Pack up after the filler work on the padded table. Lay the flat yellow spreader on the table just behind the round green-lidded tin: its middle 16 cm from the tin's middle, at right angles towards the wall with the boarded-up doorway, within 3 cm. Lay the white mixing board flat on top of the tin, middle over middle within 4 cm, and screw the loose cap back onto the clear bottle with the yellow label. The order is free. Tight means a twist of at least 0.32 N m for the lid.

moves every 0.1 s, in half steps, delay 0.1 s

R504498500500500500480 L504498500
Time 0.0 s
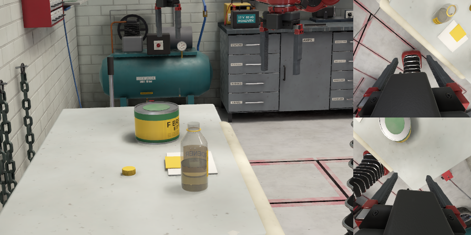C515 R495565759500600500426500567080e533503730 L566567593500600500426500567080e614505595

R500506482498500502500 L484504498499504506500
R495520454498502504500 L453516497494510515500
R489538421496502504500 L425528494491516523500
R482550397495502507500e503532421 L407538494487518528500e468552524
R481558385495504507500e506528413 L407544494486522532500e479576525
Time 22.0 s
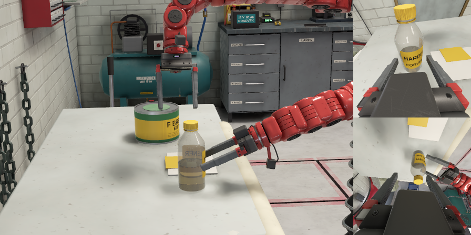C515 R503594613502589455597508521080e549520654 L520626599409541501501500600080e628594624

R502498500496394555500 L589438504499500492500
R506498501496388557500 L593428507501498490500
R504496500497384559500 L595420507501498488500
R502496500497382561500 L595416505500498486500
R504498500497382561500e496554517 L593418507500500486500
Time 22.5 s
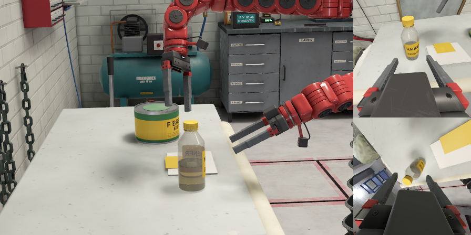C515 R502593613502589455547539579080e550526654 L539613599412547499499500600080e635591634

R502498500497382561500 L593418507500500486500
R504500502498396553500 L584424509501500488500
R504500502498428536500 L555444508501500492500
R502496502498460520500 L529468507
R504498500499478510500 L515482504500502496500
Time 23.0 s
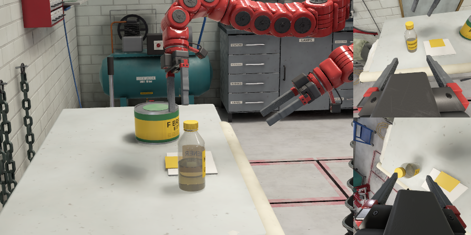C515 R502593612502589455456541580080e548536659 L558597600417556498497500600080e638584638

R502496500499484508500 L514484502
R504496500499484508500 L514484500
R504496502499484508500 L514486502500500498500
R504498502499484508500 L515486504
R502498502499484508500 L515486504
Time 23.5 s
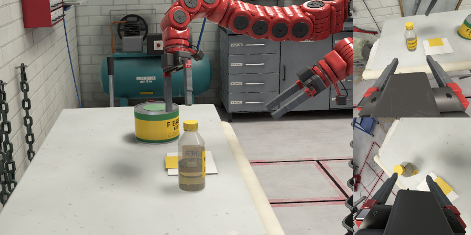C515 R503593612502589455441538572080e547538660 L561594601418558498498500600080e638582637

R502498502499484508500 L514486502500500498500
R502498502499484508500 L514486498e502498484
R502498502499484508500 L507470489496498502500e516514450
R504498500499484510500 L505464487497498506500e540530409
R504496500499484510500 L512478497498500502500e561530378
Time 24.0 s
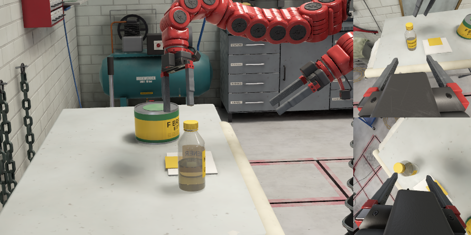C515 R502594613502589455430534563080e546540662 L564590601419558497497501600080e640582634

R502496502499484508500 L523502509504502496500e569518379
R499496508499486506500 L523506511e557502401
R498498516501490506500 L517498508504502496500e540490425
R497500523501492506500 L511492505e529482440
R495500525500492504500 L511494505502502498500e528478444
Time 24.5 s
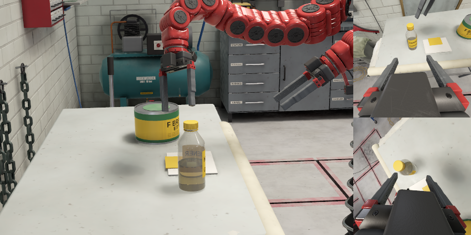C515 R502594614502589455421529554080e545542665 L567588601420560497497501600080e653584609

R497500523498490504500 L508488503498502500500e537466433
R498500520498490504500 L502480504494504505500e545446420
R497500523500492504500 L504482504494504503500e553422413
R497500523500492504500 L510492503500502500500e555402421
R495500529501488506500 L520502500507498495500e552402440
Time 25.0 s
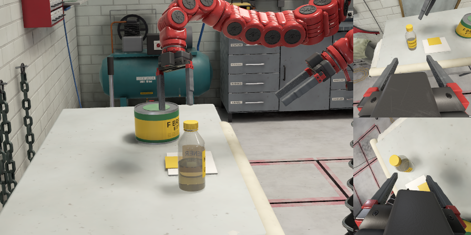C515 R500594619502589455417527549080e544542668 L567586602420559497499503600080e661575596

R494502555499478512500 L518504498509496495500e534426464
R493506581498468516500e483528578 Le514466484
R497508601498462520500e482538603
R506510602498460520500
R513508595498458520500
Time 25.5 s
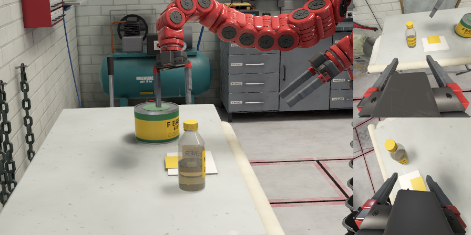C515 R499596632502589455407518532080e542547681 L570587601421562498497499600080e668561588

R515506583498458520500
R516504567498458520500
R514504551498462518500
R509500527499474512500
hold
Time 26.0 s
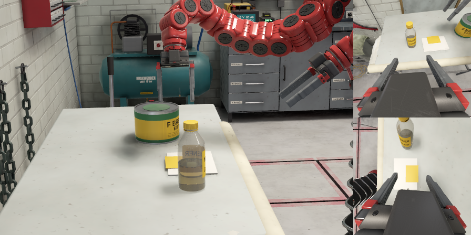C515 R501598650501589454400502501080e543552700 L570587602421562498497499600080e668561588

R504498502
hold
hold
hold
R502496502
R502496500 L502500500
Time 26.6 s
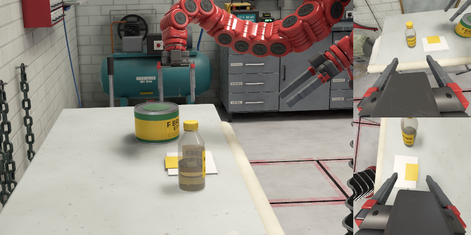C515 R501598651502589455400500496080e543552701 L570587602421562498497499600080e668562588

R500496498
R502496498
L502498502
hold
hold
hold
